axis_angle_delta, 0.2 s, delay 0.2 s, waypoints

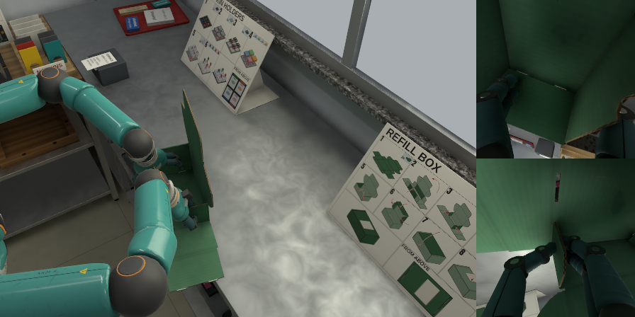R 584 -112 42, 41 10 -91, 15 97 17, 0, tips 0 -5 143, 12 9 147, -12 7 147. L 573 74 39, 24 30 -92, -97 6 -24, 119, tips 0 69 146, 12 -67 147, -12 -67 147. Base. Camera 334 -738 948, 37 59 -72, 84 -54 0

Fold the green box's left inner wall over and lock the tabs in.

right position: 0.0 -0.1 -0.4; rotation: -0.66 0.73 0.17 0.2; gripper: 0.0; thumb: 0.0 1.9 -1.1; index: 0.0 -1.7 -0.8; middle: 0.0 -1.6 -0.7
left position: 0.0 0.3 -0.4; rotation: -0.56 0.59 -0.59 2.5; gripper: 11.7; thumb: 0.0 0.0 0.0; index: 0.0 0.0 0.0; middle: 0.0 0.4 0.1
base: 0.0 0.0 0.0
